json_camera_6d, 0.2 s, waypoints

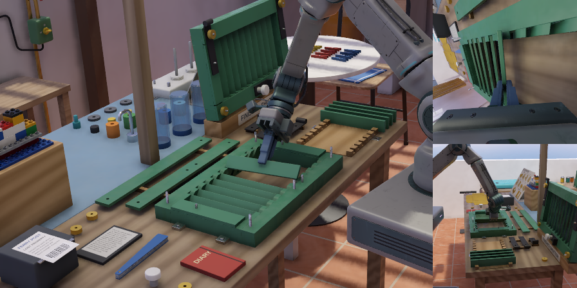R 119 41 1800, -30 91 -27, 44 39 81, 7. Base. Camera 1608, -6 -91 -40
{"arm": {"position": [0.119, 0.041, 1.800], "rotation": [-0.845, -0.124, 0.520, 0.441, 0.387, 0.810], "gripper": 0.007}, "base": [0.000, 0.000, 0.000]}

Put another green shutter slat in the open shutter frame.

{"arm": {"position": [0.111, 0.066, 1.794], "rotation": [-0.846, -0.133, 0.517, 0.436, 0.386, 0.813], "gripper": 0.000}, "base": [0.000, 0.000, 0.000]}
